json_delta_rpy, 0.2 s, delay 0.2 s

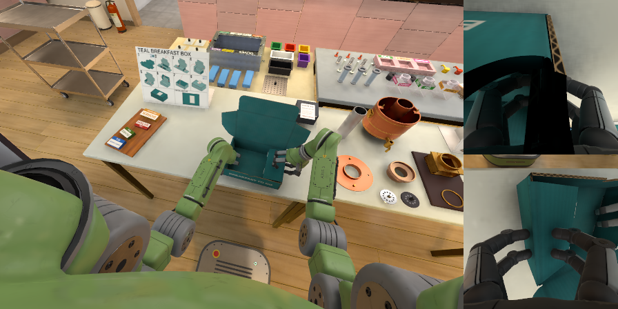R 520 -120 846, 3 40 -92, 7 91 40, 30, tips 18 -23 130, 18 24 131, -18 23 131, -18 -22 131. L 549 126 788, 42 -3 -91, 7 100 0, 5, tips 17 10 129, 18 -11 128, -18 -11 128, -18 10 130. Base. Camera 99 14 1559, 52 11 -85, 21 -98 0

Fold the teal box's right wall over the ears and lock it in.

{"right": {"position": {"x": -0.1, "y": -0.7, "z": -14.4}, "rotation": {"roll": -7.3, "pitch": 0.5, "yaw": 0.0}}, "left": {"position": {"x": -0.2, "y": 1.0, "z": 0.2}, "grip": 0.00, "index": {"index_x": -2.0, "index_y": 0.1, "index_z": -0.1}, "middle": {"middle_x": -2.0, "middle_y": -0.2, "middle_z": 0.4}, "ring": {"ring_x": -2.0, "ring_y": 0.5, "ring_z": 0.5}}}
